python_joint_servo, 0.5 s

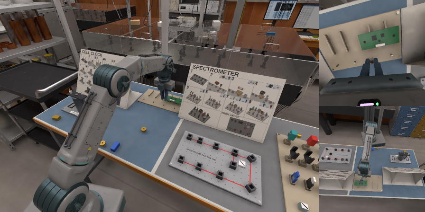R joints 17 44 -3 62 2 74 2, 663 -208 60, 0 0 -100, -38 -93 0, 13. Torso joints 425. Base. Camera -78 -333 595, 77 16 -62, 19 -98 -1
arm.servo_j([0.301, 0.764, -0.060, 1.086, 0.043, 1.289, 0.033])
arm.gripper.move(0.013)
torso.move(0.425)
base.move(0.000, 0.000, 0.000)

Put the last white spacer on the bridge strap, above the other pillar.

arm.servo_j([0.179, 0.570, -0.055, 1.214, 0.029, 1.356, 0.156])
arm.gripper.move(0.010)
